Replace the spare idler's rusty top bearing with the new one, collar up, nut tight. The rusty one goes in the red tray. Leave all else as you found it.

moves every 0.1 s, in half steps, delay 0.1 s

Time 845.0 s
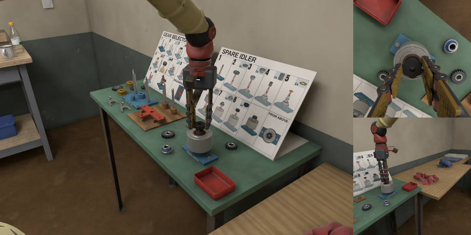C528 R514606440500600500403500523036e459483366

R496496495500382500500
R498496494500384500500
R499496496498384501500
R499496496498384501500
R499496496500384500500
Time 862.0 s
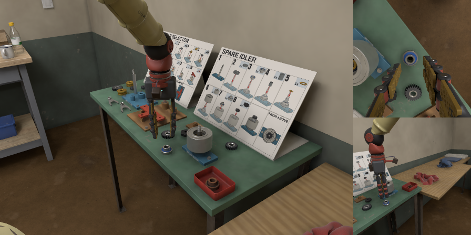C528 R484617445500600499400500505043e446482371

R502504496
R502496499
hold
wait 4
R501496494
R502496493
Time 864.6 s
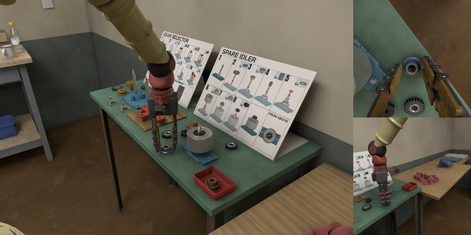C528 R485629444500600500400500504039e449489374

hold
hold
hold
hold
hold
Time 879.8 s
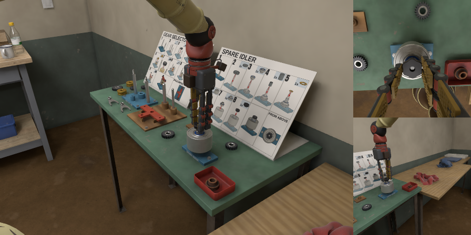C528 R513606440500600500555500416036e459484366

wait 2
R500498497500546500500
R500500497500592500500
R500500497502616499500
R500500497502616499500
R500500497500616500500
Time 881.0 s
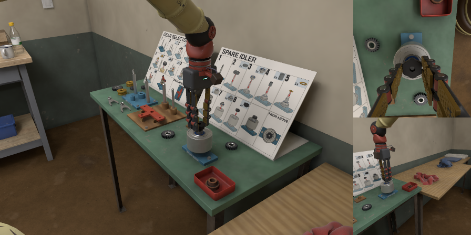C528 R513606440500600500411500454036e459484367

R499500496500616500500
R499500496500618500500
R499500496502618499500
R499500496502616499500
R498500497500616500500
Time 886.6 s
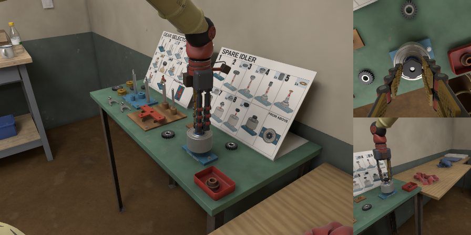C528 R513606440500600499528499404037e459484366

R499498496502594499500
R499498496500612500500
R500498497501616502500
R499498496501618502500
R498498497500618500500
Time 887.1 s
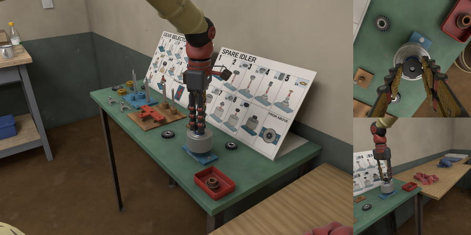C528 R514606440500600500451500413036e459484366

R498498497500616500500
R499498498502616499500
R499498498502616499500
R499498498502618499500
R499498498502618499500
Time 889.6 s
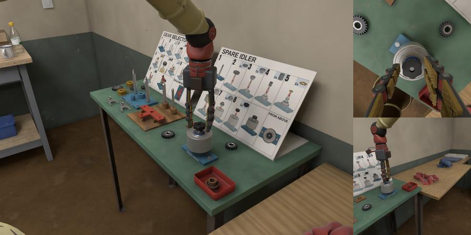C528 R514607440500600500596500471046e459484366

hold
hold
R500498497500454500500
R500498497500408500500
R500496497500384500500
R499496498500384500500
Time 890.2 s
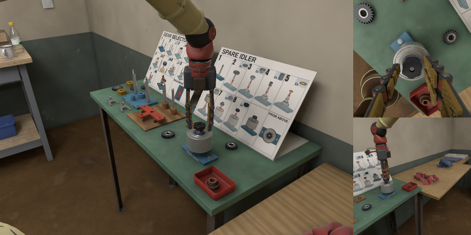C528 R514607440500600500600500492046e459484366

R498496497500384500500
R499496496500384500500
R500496497500382500500
R500496497500382500500
R500498497500384500500
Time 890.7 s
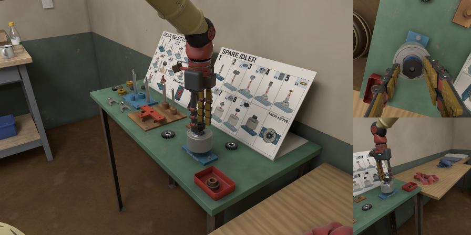C528 R513607440500600500557500582046e459484366

R500496497498384501500
R500496497498384501500
R500496497500384500500
R500498497500384500500
R500496497500384500500
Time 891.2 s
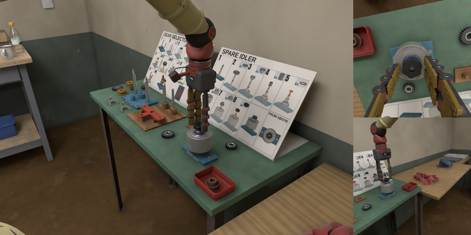C528 R514607440500600500448500586046e459484366

R499496498500382500500
R499498498500382500500
R498498497500384500500
R500496497500384500500
R500496497500384500500
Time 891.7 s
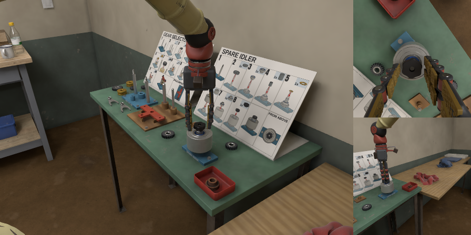C528 R513607440500600500400500498046e459484366

R500496497498384501500
R499496496498384501500
R500496497500384500500
R500498497500384500500
R499498498500386500486
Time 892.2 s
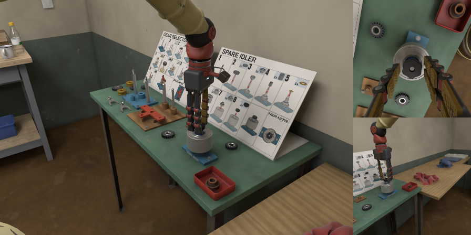C528 R513607440500600499443499418046e459484366

R499496498501402502500
R500496497501424502500
R500496497500456500500
hold
R498496497500506500500
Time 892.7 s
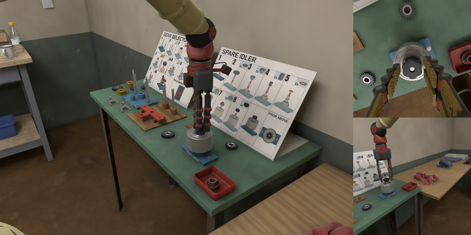C528 R514607440500600500526500403043e459484366

R499496496500522500500
R499496496500558500500
R499496496502594499494
R499496496502614499500
R499496496500616500500
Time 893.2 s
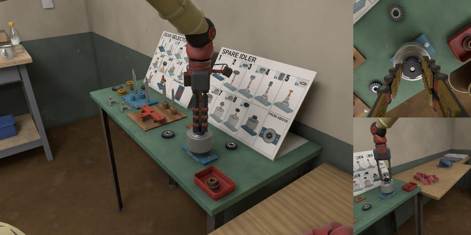C528 R514607440500600500489500401037e459484366

R498496497500616500500
R498496497500616500500
R499496498500618500500
R499496498502618499500
R499496498502616499500
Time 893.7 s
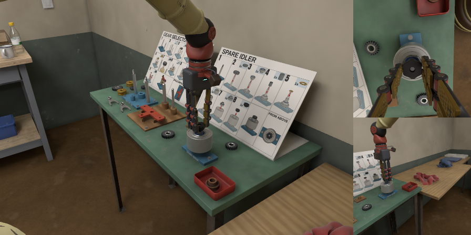C528 R514607440500600499408500460036e459484366

R499498498502616499500
R499498498502616499500
R499498498502618499500
R499498498502618499500
R499498498502616499500
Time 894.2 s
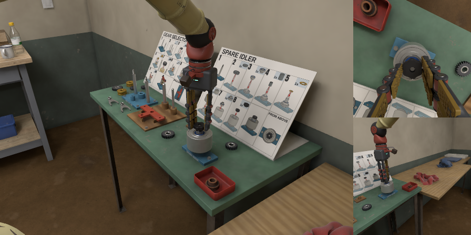C528 R513607440500600500420500559036e459484366

R499498498500616500500
R500496500500618500500
R500496500500618500500
R500496500499616498500
R500496497499616498500
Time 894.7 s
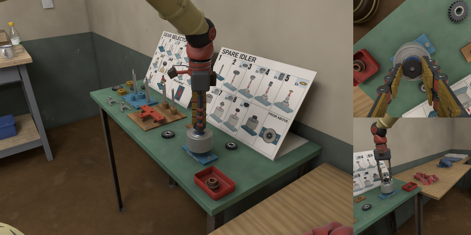C528 R513607440499600500512500599036e460484366

R500496497500616500500
R500496497502618499500
R500496497502618499500
R500496497500616500500
R500496497500612500510
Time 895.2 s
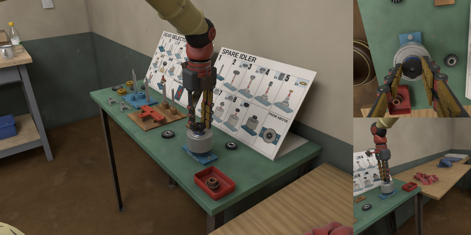C528 R513607440500600500592500540036e459484366

R500496497499590498500
R500496497500562497500
R500496497502532499500
R499498496500512500500
hold
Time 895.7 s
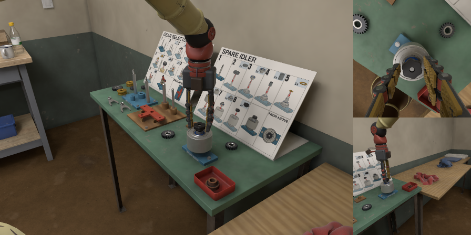C528 R513607440500600500596500472047e459484366

hold
hold
hold
R499496498500454500500
R500496497501410502500
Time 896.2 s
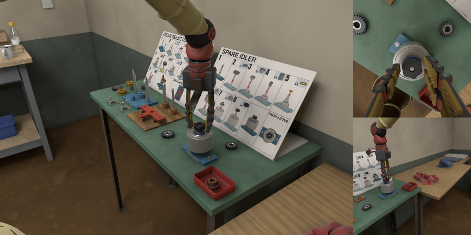C528 R513607440500600500596500471047e459484366

R500496497501388502500
R500496497500388500500
R499496498500388500500
R499496498500388500500
R500498497500386500500
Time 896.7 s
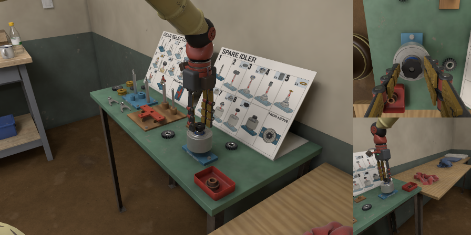C528 R513607440500600500575500566047e459484366

R499498496500386500500
R499496496500388500500
R500496497500388500500
R500496497498388501500
R500496497498386501500
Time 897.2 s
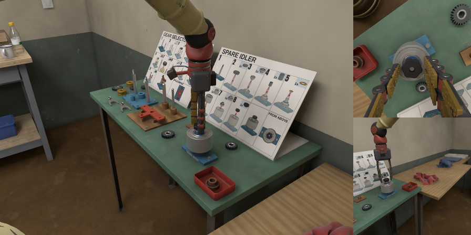C528 R513607440500600500484500599047e459484366

R500496497500386500500
R500498497500388500500
R499498496500388500500
R499496498500388500500
R499496498500386500500
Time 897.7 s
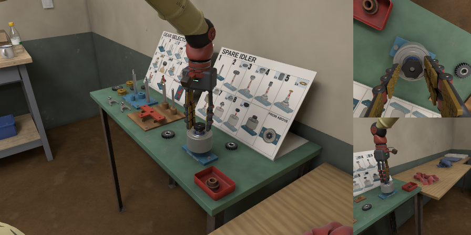C528 R513607440500600500408500538047e459484366

R499496498500386500500
R500496497500388500500
R500496497500388500500
R500496497500388500500
R500496497498388501500
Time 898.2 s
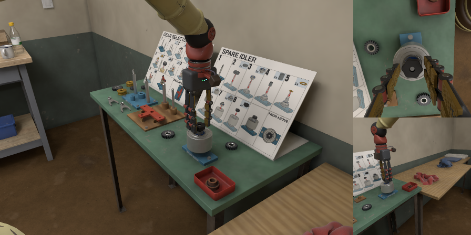C528 R513607440500600500419500442047e459484366

R500496497498386501500
R499498498500386500500
R498498497501388502500
R499496496500394500486
R500496497500418500500
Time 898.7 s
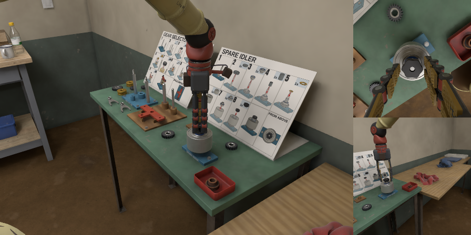C528 R513607440500600500496500400047e459484367

R500498497500448500500
R500498497500476500500
R500496497500494500500
R499496498500508500500
R499496496500522500500
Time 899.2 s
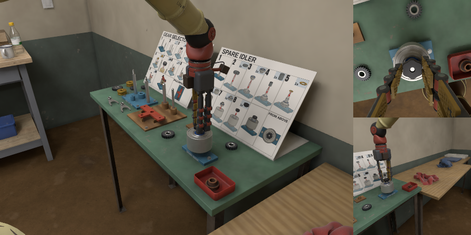C528 R513607440500600499538499408037e459484367

R499496496502556499500
R499496496502590499494
R499496496500608500500
R499496496501612502500
R498496497503612500500
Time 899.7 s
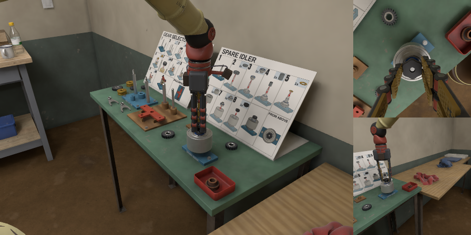C528 R514607440500600499482499402036e459484367

R498496497502612499500
R499496498502612499500
R499496498502612499500
R499496498502612499500
R499496498502610499500
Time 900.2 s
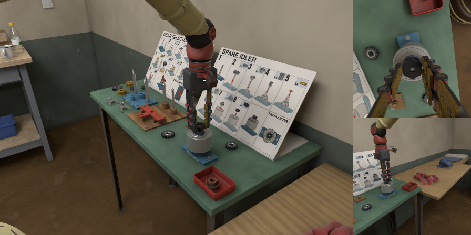C528 R514607440500600499404500472036e459484367

R499496498502610499500
R499496498502612499500
R499496498500612497500
R499496498500612497500
R499496498500612497500
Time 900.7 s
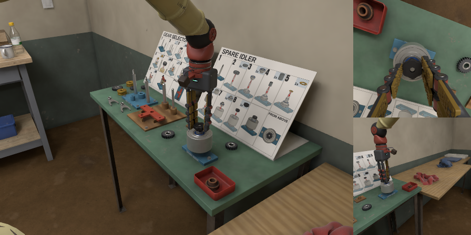C528 R513607440499600500424500565036e460484366

R499496498499612498500
R499496498500612500500
R500496500500612500500
R500496500500610500500
R502496499500610500500
